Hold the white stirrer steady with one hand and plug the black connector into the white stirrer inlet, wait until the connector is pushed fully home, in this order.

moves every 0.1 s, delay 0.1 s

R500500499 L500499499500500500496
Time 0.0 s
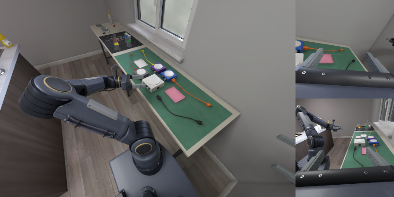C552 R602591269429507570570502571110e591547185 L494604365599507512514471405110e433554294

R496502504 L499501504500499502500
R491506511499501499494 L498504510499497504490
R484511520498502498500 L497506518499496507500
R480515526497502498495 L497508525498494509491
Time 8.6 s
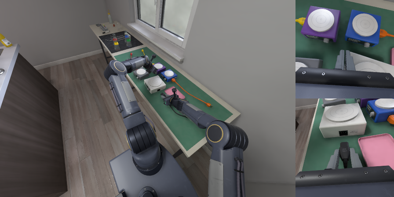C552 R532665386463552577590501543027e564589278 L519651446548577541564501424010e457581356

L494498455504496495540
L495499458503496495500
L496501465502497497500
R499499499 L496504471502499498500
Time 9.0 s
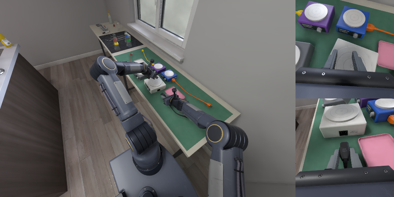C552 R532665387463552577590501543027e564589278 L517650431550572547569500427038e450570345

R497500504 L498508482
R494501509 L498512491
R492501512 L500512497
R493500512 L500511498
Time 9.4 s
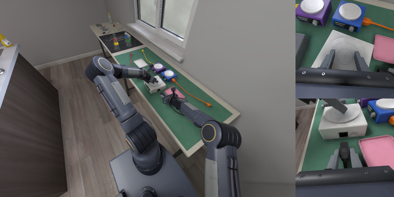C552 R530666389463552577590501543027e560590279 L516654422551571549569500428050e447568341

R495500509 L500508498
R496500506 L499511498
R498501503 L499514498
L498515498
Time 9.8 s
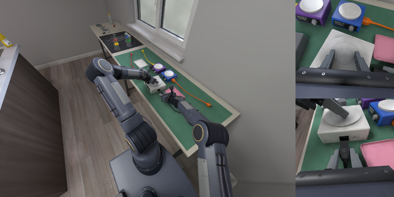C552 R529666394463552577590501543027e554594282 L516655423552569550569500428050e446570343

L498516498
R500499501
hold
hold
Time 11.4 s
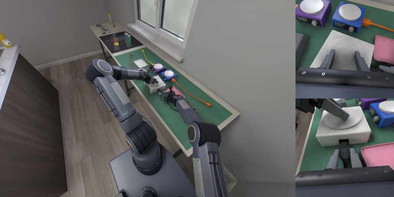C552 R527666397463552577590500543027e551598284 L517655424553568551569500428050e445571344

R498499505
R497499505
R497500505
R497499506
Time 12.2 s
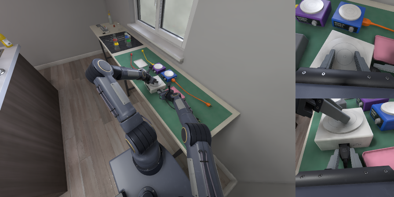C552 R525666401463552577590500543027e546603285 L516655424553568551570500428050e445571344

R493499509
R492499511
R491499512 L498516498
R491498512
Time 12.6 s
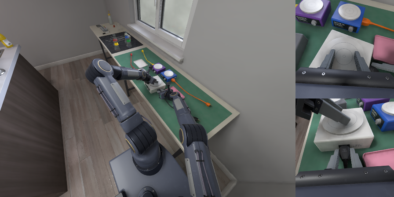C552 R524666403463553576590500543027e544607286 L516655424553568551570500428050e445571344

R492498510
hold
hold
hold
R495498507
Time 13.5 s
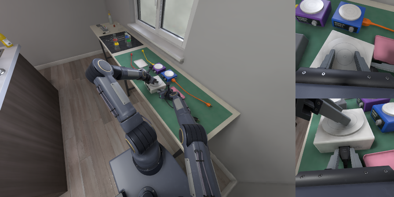C552 R525666403464553577590500543027e544607285 L517655424553568551569500428050e446571343

L497516496
L498516495
hold
R500499499500500500500
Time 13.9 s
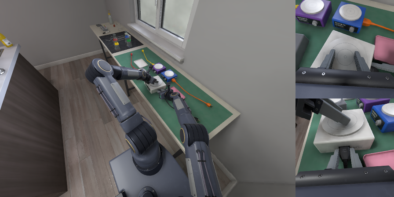C552 R525666402463552577590500543027e545606285 L517655424553568551569500428050e445571343

hold
R500499499 L497516497
R500499499
R500499499500500500523
hold
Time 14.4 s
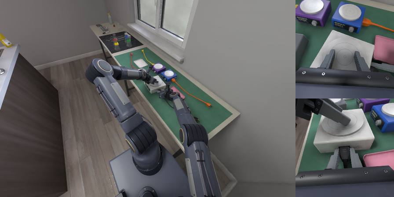C552 R524666403463552577590500543027e544606285 L517655424553568551569500428050e445571343

L498516496
hold
hold
hold
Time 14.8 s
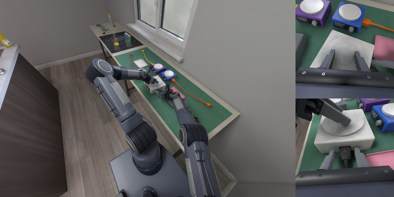C552 R524666403463552577590500543050e544606285 L517655424553568551569500428050e446571343

L497515497
R504496495 L497509496
R507489490501500501505 L497500496
R509480484 L497487495
R510476478500500500508 L496473494
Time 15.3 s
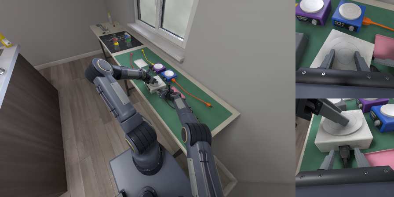C552 R526664400463552577590500543050e547601284 L516655423552570550569499428050e446570342

R511470474 L492464489
R510470473 L488466486
R510472476500499500503 L487472487
R509476480500499500504 L488477488
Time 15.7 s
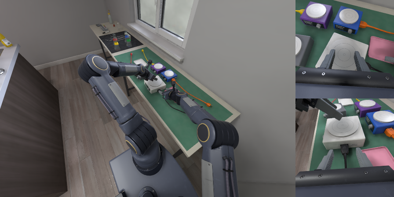C552 R530653391463551578590500543058e555583277 L513643419551571549569500428050e446561333

R508480484 L490482489
R505485487 L492486491
R503491492 L495492494
R501497496 L498497497
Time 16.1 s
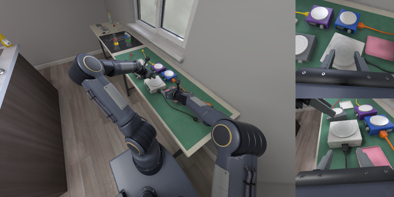C552 R533644384463551577590500543062e560573272 L508635415551571549569500428050e444557326

hold
hold
hold
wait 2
R499499497
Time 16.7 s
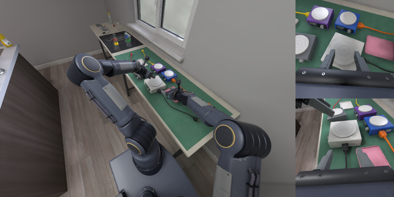C552 R533644384463552577590500543062e560572271 L508634415551571549569500428050e443556325

hold
hold
hold
hold
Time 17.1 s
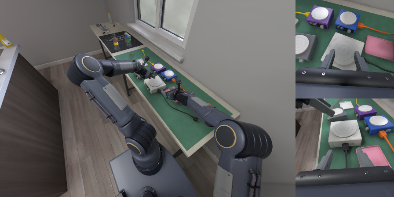C552 R533644383463552577590500543062e560572271 L508634415551571549569500428050e443556325

hold
hold
hold
hold
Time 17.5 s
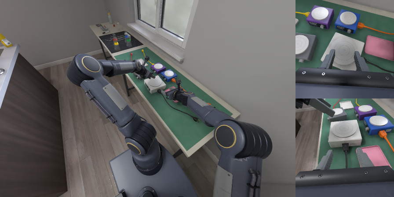C552 R533644383463552577590500543062e560572271 L508634415551571549569500428050e443556325

hold
hold
hold
hold
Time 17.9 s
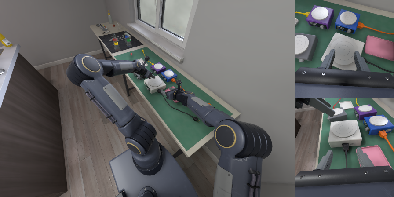C552 R533644383463552577590500543062e560572271 L508634415551571549569500428050e443556325

hold
hold
hold
hold
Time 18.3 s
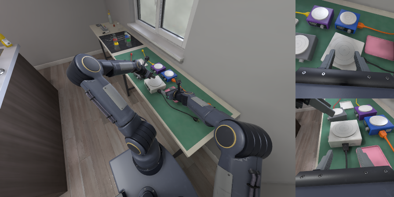C552 R533644383463552577590500543062e560572271 L508634415551571549569500428050e443556325

done
